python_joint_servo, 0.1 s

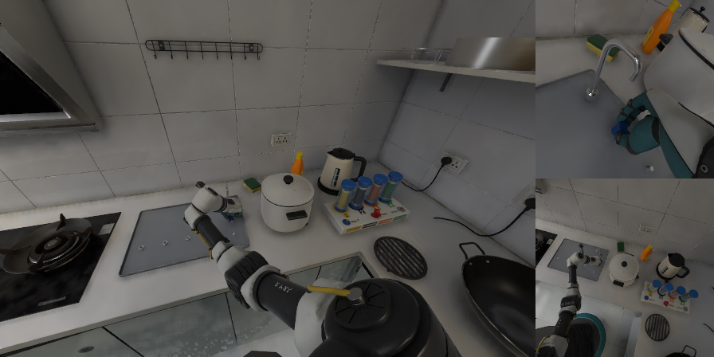R joints 42 4 52 -35 -86 97, 597 -379 837, 17 -2 -98, -9 -100 0, 14, tips 15 31 124, 23 61 126, 6 60 126, -10 40 62, -21 40 56. Torso joints 348. Base. Head -45 34. Camera 73 -66 1466, 57 -59 -58, -71 -71 2
arm.servo_j([0.741, 0.070, 0.907, -0.609, -1.494, 1.692])
arm.gripper.move(0.014)
arm.move_thumb(0.015, 0.031, 0.124)
arm.move_index(0.023, 0.061, 0.126)
arm.move_middle(0.006, 0.060, 0.126)
arm.move_ring(-0.010, 0.040, 0.062)
arm.move_little(-0.021, 0.040, 0.056)
torso.move(0.348)
base.move(0.000, 0.000, 0.000)
head.move(-0.787, 0.591)

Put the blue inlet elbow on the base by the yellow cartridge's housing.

arm.servo_j([0.744, 0.071, 0.926, -0.607, -1.511, 1.680])
arm.gripper.move(0.001)
arm.move_thumb(0.017, 0.043, 0.120)
arm.move_index(0.022, 0.055, 0.124)
arm.move_middle(0.006, 0.053, 0.123)
arm.move_ring(-0.010, 0.040, 0.059)
arm.move_little(-0.021, 0.040, 0.054)
head.move(-0.786, 0.592)
